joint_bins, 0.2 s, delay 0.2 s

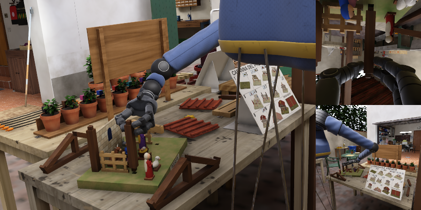R joints 61 29 -101 91 -28 42 -55, 536 161 186, -52 82 -23, -85 -53 2, 17, tips 0 -20 176, 15 20 178, -15 20 178. Torso joints 911. Base. Camera -355 817 554, 73 -64 -26, -67 -73 -9

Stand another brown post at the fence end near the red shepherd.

128 128 128 127 128 129 127 4 128 128 128 128 128 128 128 128 128 128 128 128 128
